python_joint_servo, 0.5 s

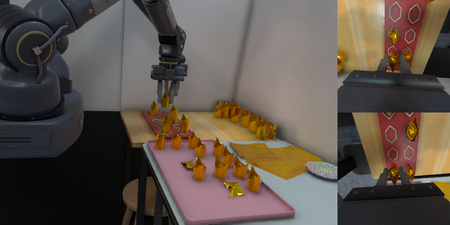R joints -36 66 8 71 -26 60 -33, 460 144 116, -1 -1 -100, 100 -1 -1, 32. L joints -9 43 -27 89 -2 48 80, 519 292 116, 0 0 -100, -100 1 0, 31. Torso joints 509. Base. Camera 201 -862 322, 26 94 -24, 97 -25 8
right.servo_j([-0.624, 1.143, 0.137, 1.242, -0.456, 1.050, -0.581])
right.gripper.move(0.032)
left.servo_j([-0.160, 0.748, -0.474, 1.546, -0.040, 0.832, 1.402])
left.gripper.move(0.031)
torso.move(0.509)
base.move(0.000, 0.000, 0.000)

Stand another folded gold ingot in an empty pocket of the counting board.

right.servo_j([-0.657, 1.198, 0.144, 1.160, -0.449, 1.078, -0.566])
right.gripper.move(0.031)
left.servo_j([-0.112, 0.760, -0.470, 1.502, -0.036, 0.846, 1.359])
